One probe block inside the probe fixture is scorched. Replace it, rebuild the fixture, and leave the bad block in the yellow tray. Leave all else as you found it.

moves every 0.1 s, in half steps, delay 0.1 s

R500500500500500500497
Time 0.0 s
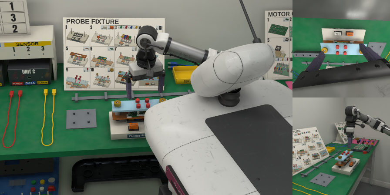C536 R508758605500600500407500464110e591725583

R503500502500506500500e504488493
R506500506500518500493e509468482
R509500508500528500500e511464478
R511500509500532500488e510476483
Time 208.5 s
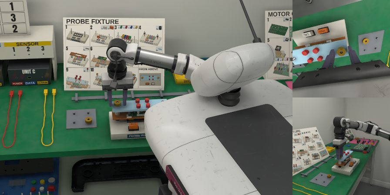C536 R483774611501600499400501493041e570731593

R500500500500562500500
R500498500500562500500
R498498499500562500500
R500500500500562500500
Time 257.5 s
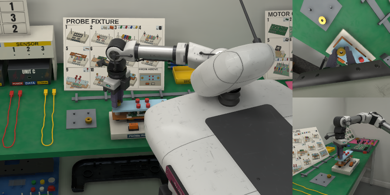C536 R483774611500600500549500587026e569712585

R500500500500468500500
R500500500500468500500
R500500500500468500500
R500500500500470500500
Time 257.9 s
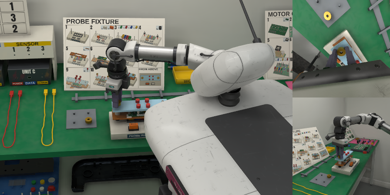C536 R483774611500600500528500596026e570714586

R500500500500470500500
R500500500500468500500
R500500500500468500500
R500500500500470500500
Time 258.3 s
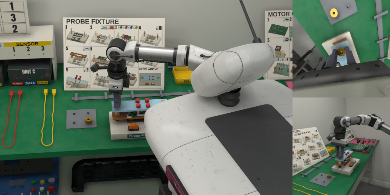C536 R483774611500600500505500600026e570716587

R500500500500470500500
R500500500500468500500
R500500500500468500500
R500500500500470500500
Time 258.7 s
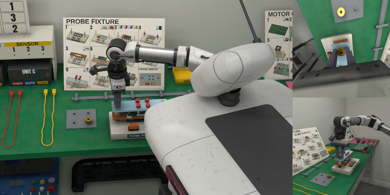C536 R483774611500600500481500598026e570718588

R500500500500470500500
R500500500501468498500
R502500501501476498500
R502500501500488500500
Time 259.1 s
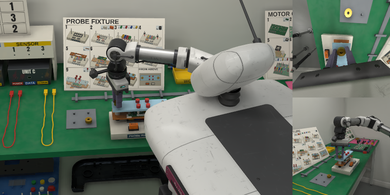C536 R483774611500600500459500591026e570720589

hold
hold
R500500500500496500500
R500500500498470499500
